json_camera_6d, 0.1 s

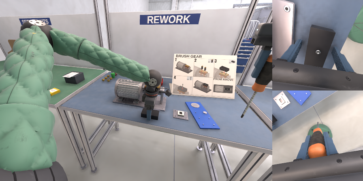R 348 -43 317, 0 87 49, 85 26 -47, 29. L 79 127 657, 1 88 48, -28 46 -84, 75. Base. Camera 449, 0 -87 -48
{"right": {"position": [0.348, -0.043, 0.317], "rotation": [0.531, -0.417, 0.737, 0.847, 0.257, -0.465], "gripper": 0.029}, "left": {"position": [0.079, 0.127, 0.657], "rotation": [0.960, 0.130, -0.249, -0.280, 0.462, -0.841], "gripper": 0.075}, "base": [0.000, 0.000, 0.000]}

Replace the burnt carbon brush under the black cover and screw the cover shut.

{"right": {"position": [0.348, -0.044, 0.317], "rotation": [0.531, -0.417, 0.737, 0.847, 0.257, -0.465], "gripper": 0.000}, "left": {"position": [0.079, 0.127, 0.657], "rotation": [0.960, 0.130, -0.248, -0.280, 0.466, -0.839], "gripper": 0.075}, "base": [0.000, 0.000, 0.000]}
